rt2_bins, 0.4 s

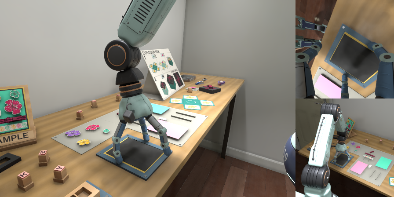R 426 114 28, -27 4 -96, 95 -16 -27, 127, tips 0 -71 147, 62 36 147, -62 36 147. Base. Camera 247 502 308, 38 -87 -31, -91 -41 2

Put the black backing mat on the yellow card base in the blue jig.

0 125 129 129 128 128 128 22 128 128 128 123 125 130 131 126 129 128 128 128
